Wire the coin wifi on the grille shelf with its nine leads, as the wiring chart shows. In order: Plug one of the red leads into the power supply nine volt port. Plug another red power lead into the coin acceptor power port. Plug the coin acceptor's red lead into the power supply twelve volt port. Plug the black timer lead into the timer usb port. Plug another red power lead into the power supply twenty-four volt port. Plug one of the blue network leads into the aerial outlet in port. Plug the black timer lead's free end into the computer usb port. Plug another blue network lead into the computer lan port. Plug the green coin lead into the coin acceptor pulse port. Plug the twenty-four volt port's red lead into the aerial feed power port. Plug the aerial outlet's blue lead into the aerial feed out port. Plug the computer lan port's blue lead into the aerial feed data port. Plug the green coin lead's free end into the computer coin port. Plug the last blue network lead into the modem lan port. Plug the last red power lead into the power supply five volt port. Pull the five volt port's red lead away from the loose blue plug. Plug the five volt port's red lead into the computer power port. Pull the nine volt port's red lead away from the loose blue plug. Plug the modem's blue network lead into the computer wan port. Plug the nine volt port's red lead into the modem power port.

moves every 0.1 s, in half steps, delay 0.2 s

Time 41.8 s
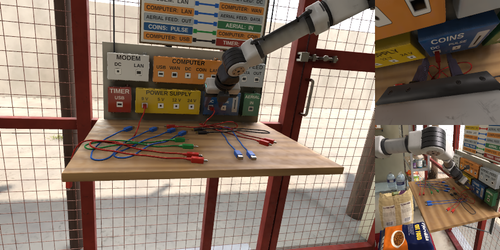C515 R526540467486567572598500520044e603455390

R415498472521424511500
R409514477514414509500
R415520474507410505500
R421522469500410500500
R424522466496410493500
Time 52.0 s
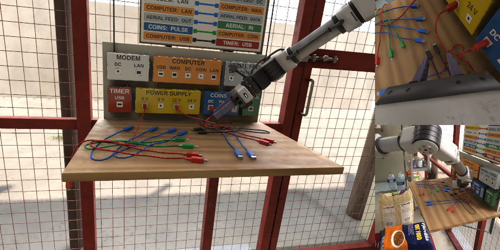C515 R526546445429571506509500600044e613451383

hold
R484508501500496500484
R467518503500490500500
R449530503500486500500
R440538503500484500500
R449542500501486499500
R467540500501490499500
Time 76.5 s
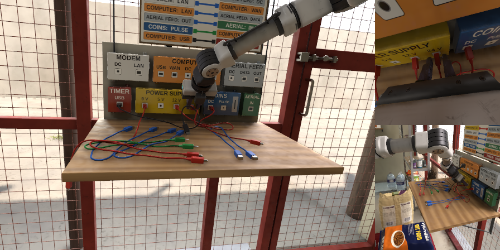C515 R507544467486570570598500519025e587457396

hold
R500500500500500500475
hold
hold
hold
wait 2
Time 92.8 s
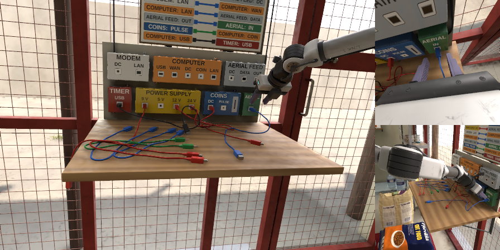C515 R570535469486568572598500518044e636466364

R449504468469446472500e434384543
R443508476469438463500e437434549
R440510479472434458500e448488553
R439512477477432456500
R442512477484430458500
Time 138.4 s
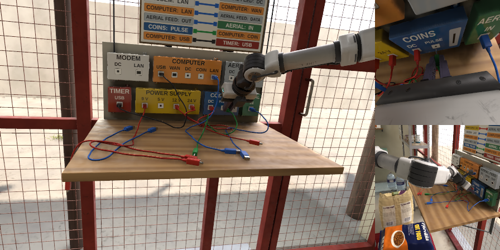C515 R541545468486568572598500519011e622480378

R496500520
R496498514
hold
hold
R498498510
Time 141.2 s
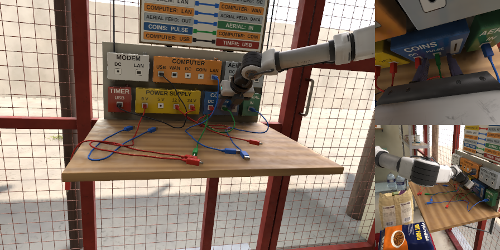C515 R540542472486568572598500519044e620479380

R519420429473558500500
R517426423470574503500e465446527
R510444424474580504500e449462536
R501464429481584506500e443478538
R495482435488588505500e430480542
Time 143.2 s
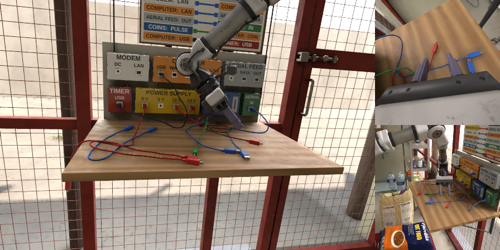C515 R542546419570571494491500400044e562444397

R534518502e535520506
R552530504500498500500e551526505
R561536504e561534504
R552540504500498500500e549536504
R532540503500498500500e522530504
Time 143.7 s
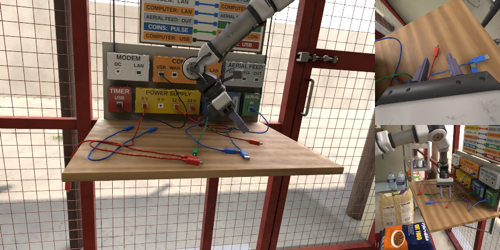C515 R548549419571571494491500400037e569447398

R514534501e500514503
R506526500e486502502
Re487498501
R500510500
hold
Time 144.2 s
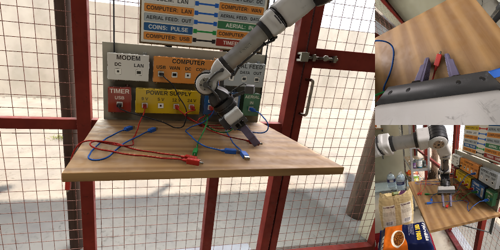C515 R556558420571570495493500400036e573453398

hold
R500504500500500503464
R499500501e513502499
Re511506501
hold
hold
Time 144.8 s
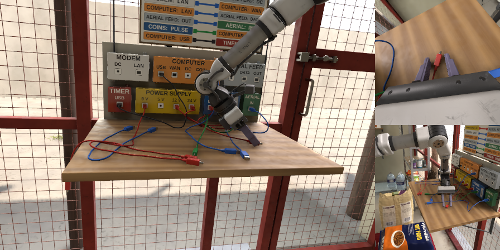C515 R556558420571571495493500400029e574453398

R500496500
R500480500e516496497
R498460504499496501500e534494493
R499434514500486506500e547476487
R497412527499472511500e563462478
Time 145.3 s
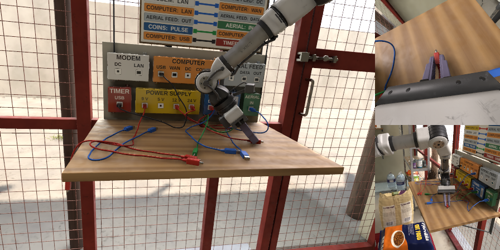C515 R556557420570571495493500400012e575453398

R492400545499454520500e582462469
R487398560497440524500e586460460
R488404573496426520500e586472458
R486416583496416514500e581498462
R484430587498414507500e567500467
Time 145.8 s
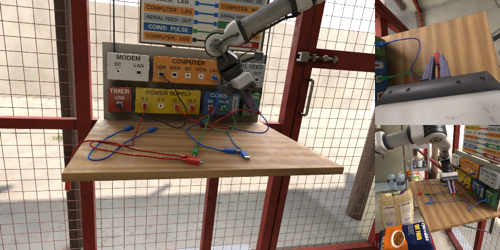C515 R554534429558580515525499403012e594444391

R483442588501414501500
R483450583506412497500e551506470
R484458571513412496500e560524468
R484468554523414495500
R484476539529420496500
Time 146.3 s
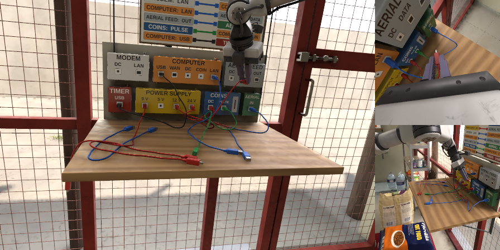C515 R550515452528583548587499450012e611443382

R484496533528432499500
R484514533524448503500
R488528532514472504500
R493530528
R493522517500498500500
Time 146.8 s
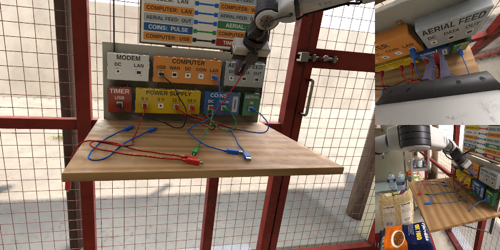C515 R546511463490570571599500514012e625449373

hold
hold
hold
hold
hold
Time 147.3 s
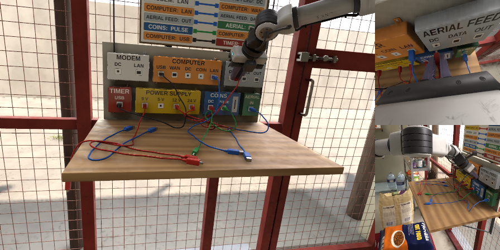C515 R545516467486568572598500519012e625453374

hold
R501500504
R501500510
R498502515
R498500518
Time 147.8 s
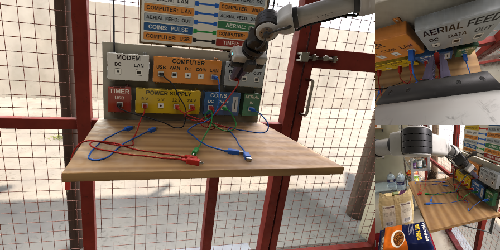C515 R545516468486568572598500519012e625453374

R496500520
R496500520
R496498514
hold
hold
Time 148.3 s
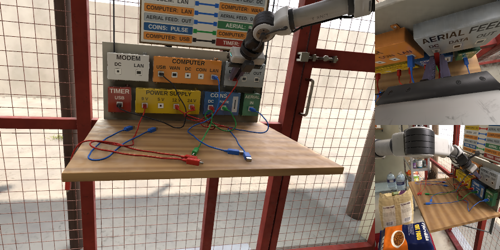C515 R544516472486569571598500518012e623454377

R497498508
R497498511
R496498517
R496498520
R495498518
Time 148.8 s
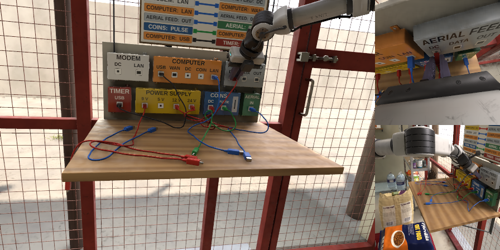C515 R544516472487569571598500518012e622454377

hold
hold
R498498507e501498499
R499498499e504498496
Re504500496
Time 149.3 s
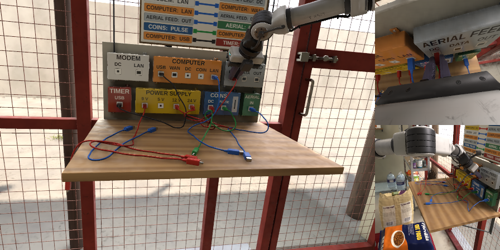C515 R544516473487570570598500518012e621454378

R499498499
hold
hold
hold
R499498499501500501532
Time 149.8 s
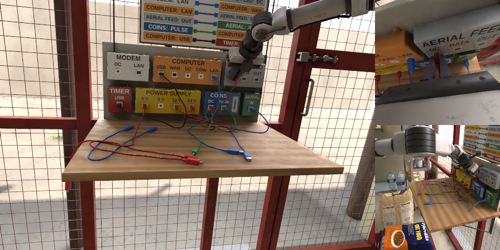C515 R544516473487569571598500518012e622454377

hold
hold
hold
hold
hold
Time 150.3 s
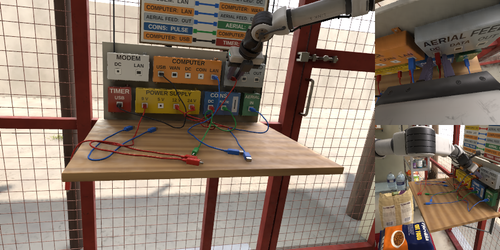C515 R544516473486568572598501518030e622454377

hold
hold
R502492493
R504476483
R505470461494488497500
R501478432483468493500
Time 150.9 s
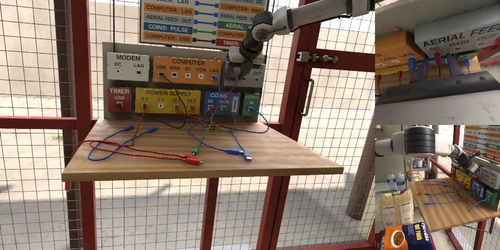C515 R544515473486568572598501518044e622453377

R499502415471450489500
R496526412465436483500e517474471
R492544413467428479500e516512488
R490552412471420477500e514538501
R490556409479414476500e511548506
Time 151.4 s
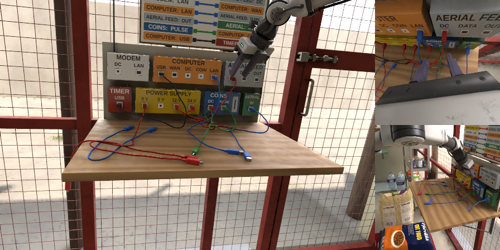C515 R544514455472582551587499550044e627443368

R492558410487412480500
R490560415494410484500
R490562420496408490500
R488560424497408494500
R488556430500410500500
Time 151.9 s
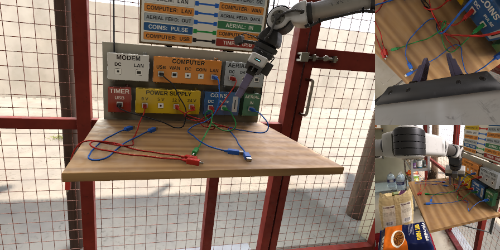C515 R542528431466594510525499597044e630455369

R489552437498410507500
R492546443494410511500
R494536449488412516500
R497524457479414519500
R500514467472420520500
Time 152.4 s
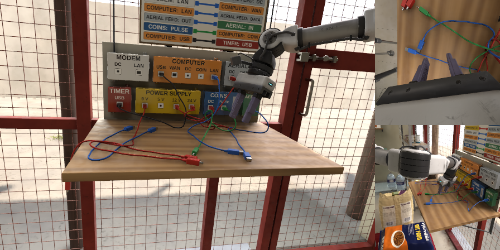C515 R539543413469592478444500583044e629470372

R504506475468426518500
R505502482467438514500
R505500488474454507500
R503500492484470503500
hold
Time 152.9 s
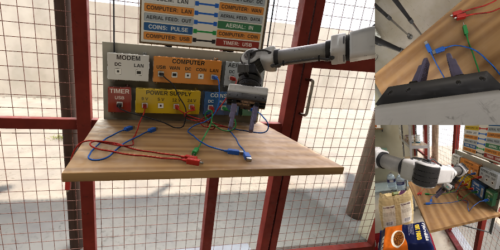C515 R540546404483576437403500526044e616483383

hold
hold
hold
hold
R502510485499500499486
R506518468500502500500
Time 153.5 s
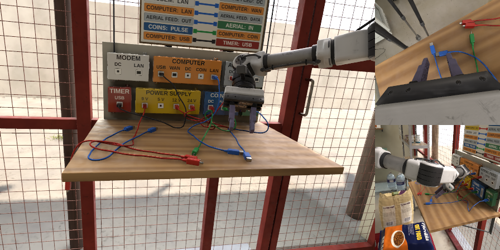C515 R540546403490571430401499513044e612484386

R508528449500504500500
R509534441500504500500
R508538449
R506540468500502500500
R502534485
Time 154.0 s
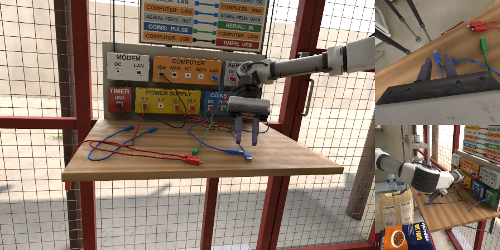C515 R542553392489571430401500515030e617487381

R502524496
R500514500
hold
hold
R500502503500500500470
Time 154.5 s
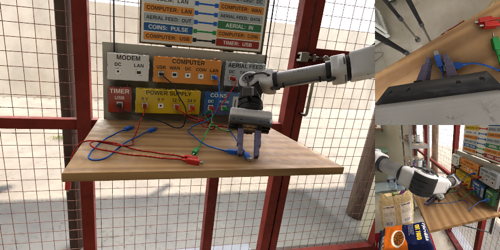C515 R543559389489571430401500516030e619491379

R498502507
hold
hold
hold
R500498500
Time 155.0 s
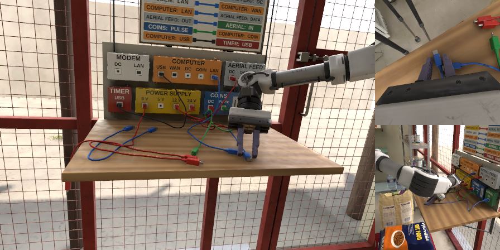C515 R542559390489571430401500516019e618491379

R501482501501502501500
R501460507504506502500
R504440526514522504500
R510428547527540506500
R516436566538560506500
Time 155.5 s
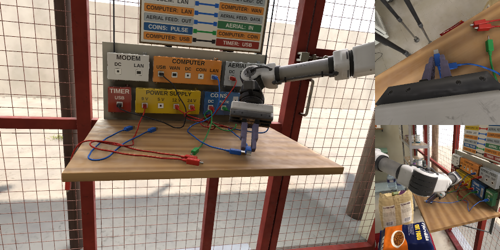C515 R542553391486572432402499520014e620489378

R521452580544572504500
R524460586541580498500
R527460586534584493500
R530462581526588493500
R532462577517588492500
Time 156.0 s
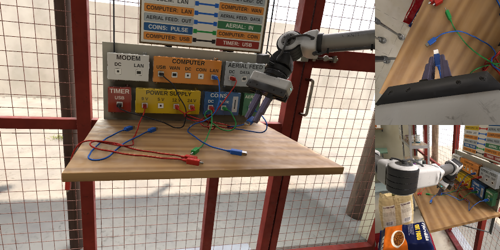C515 R548539410458589481431482570014e637477362

R532464571509588495500
R532466568504588499500
R531468564501588501500
R531466564497586506500
R532464565496584514500
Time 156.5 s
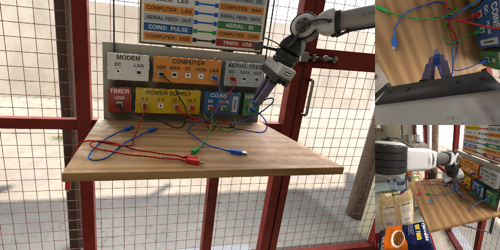C515 R556529430467591525503475597014e641462355

R532464568499582520500
R532462568504578529500
R532458571510574534500
R533454575518570541500
R532458577523566541500
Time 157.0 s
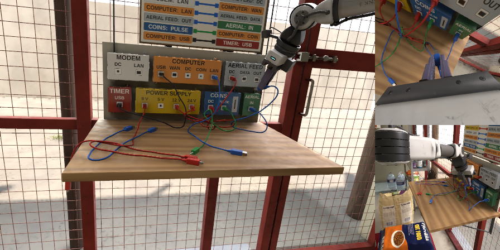C515 R564519449479586546572482567014e639455357

R526474574524556532500
R518494570521544524500
R506514554514524512500
R498526534506508503500
R496518514
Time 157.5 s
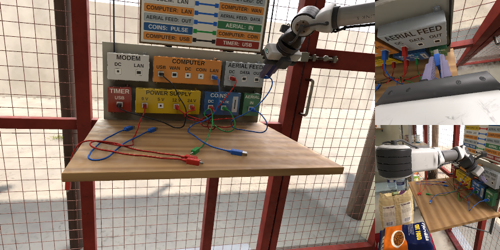C515 R571513468485569571598500520014e640464358

R498506504
hold
hold
hold
hold
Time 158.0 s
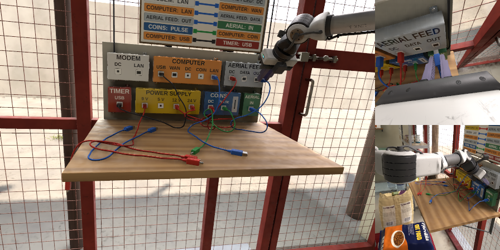C515 R571516471486568572598500519014e638468361

hold
hold
hold
hold
R501500501
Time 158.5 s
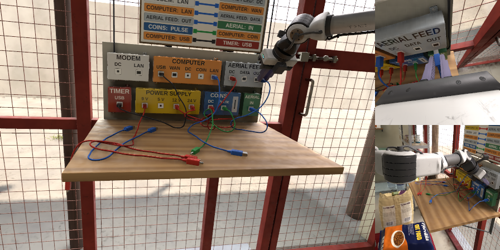C515 R570516471486568572598500519014e638468361

R500502508
R498504513
R496502517
R498500518
R498500521
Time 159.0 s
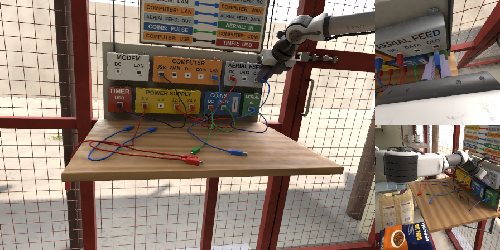C515 R570516473486568572598500519014e637468362

R496500520
R496500514
hold
hold
R497500511
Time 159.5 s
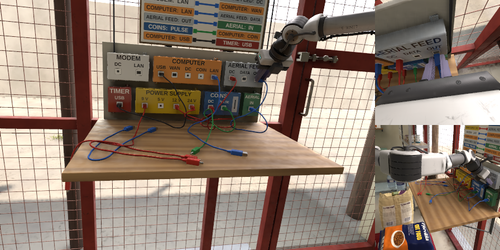C515 R570516477486569571598500519014e635468365

R496500517
R495500521
R495500524
hold
hold
R498500507
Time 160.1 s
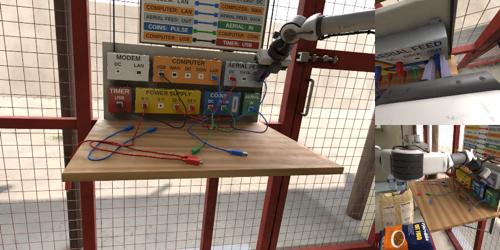C515 R569516478487570571598500519014e634468367

R499500499
hold
hold
R499498499500500500530
hold
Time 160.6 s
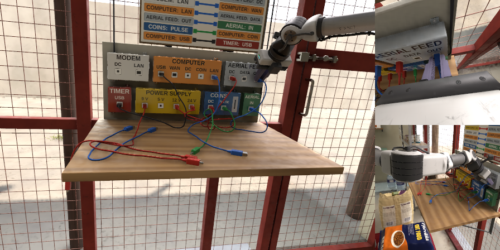C515 R569516478487568572598500519014e635469366

hold
hold
R500500500
hold
R501498499
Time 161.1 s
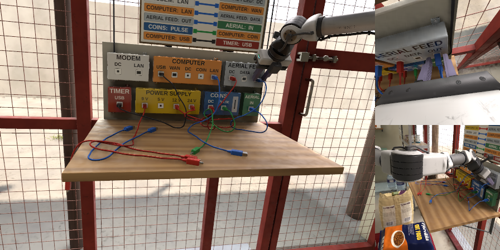C515 R569516478487568572598500519035e634468366

R502484487
R501470475500496500500
R493470450489480497500
R481482431476460492500
R468506423467440484500e502468493
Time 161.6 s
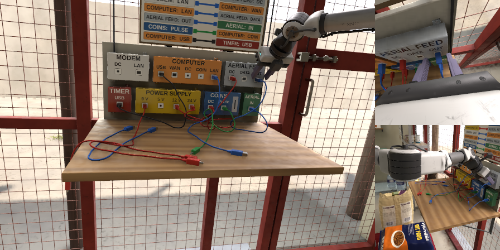C515 R569513476486568572598500520044e636467364

R460528423461428478500e488492516
R456538421462422473500
R456540421468420470500
R456538421476418468500
R454538423483416469500
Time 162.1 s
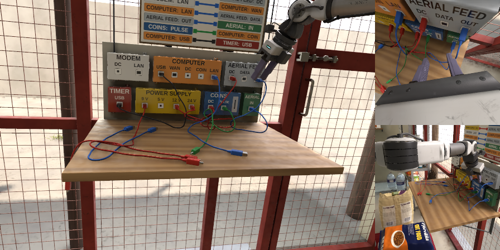C515 R561515455469589535573499568044e636460364

R453540427490414474500
R451540431495412477500
R448542431500412482500
R445542434502412487500
R444540435502410493500
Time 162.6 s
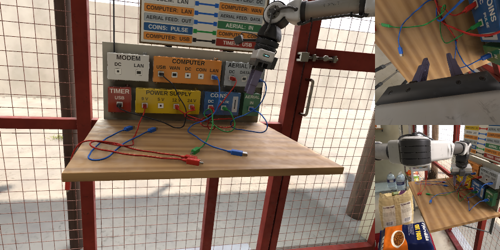C515 R549525435481598501502499600044e627460374

R444540438502410496500
R444540440500410500500
R445538442497410503500
R450534445494412503500
R456532448490412504500
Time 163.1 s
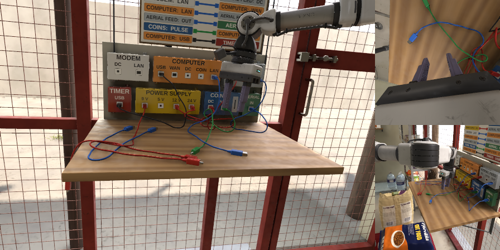C515 R534537418491599491426500568044e619465382

R463530453484412503500e452536530
R468524459479414500500
R478518466472416496500
R489514473468418491500
R498508477464420484500
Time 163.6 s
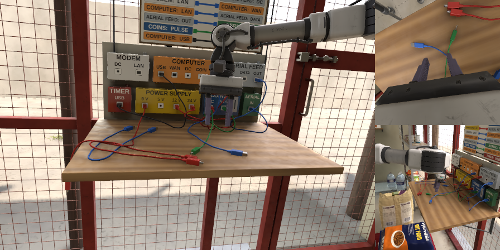C515 R523545405503597475400501492044e606473390

R505504485463422477500e393488534
R508502490469426472500e387464530
R507498496475434472500e389456520
R506496497483452478500e417470510
R506498500491468484500e445484504
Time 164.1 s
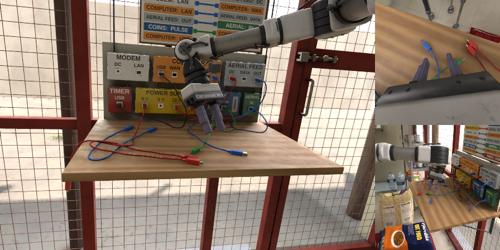C515 R522547400543581460432500426044e580471399

R503500500495484491500
hold
hold
hold
hold
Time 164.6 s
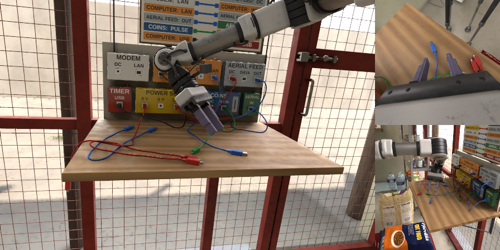C515 R523546399563570467454499411044e567467401

R516508497501498501487
R533518492500496500500
R553526487500496500500
R562534485500496500500
R553540487500496500500
R536540489500496500500
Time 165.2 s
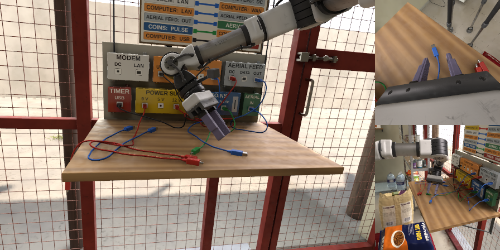C515 R530549398563571469456500410036e572468400

R516534494
R504526499
R500514500
hold
hold
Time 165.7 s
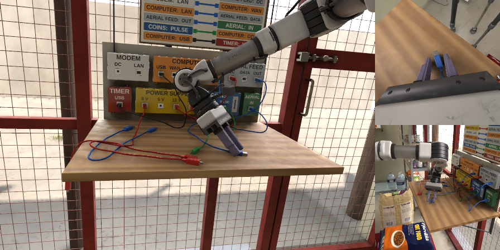C515 R538558396564570470458500409031e577471400

R499504501499500501469
R496502504
hold
hold
R497500497501500501500
R499498499
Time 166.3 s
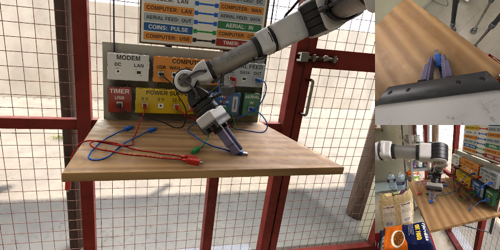C515 R538558396565570470458500409015e577472400

R500480500
R500458503500504503500
R501430507498516507500
R504408513498530513500
R505394523502548520500e576436474
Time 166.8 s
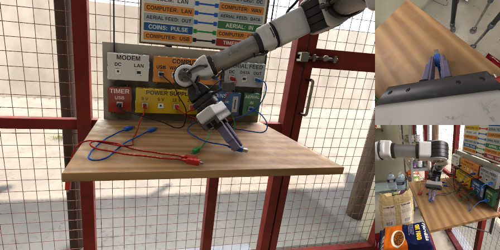C515 R537554396563571470457500410014e578468399

R504388531506562527500
R505386538508572530500
R505388541511578530500
R505394547514582528500e592454438
R505402550516588523500e584452432
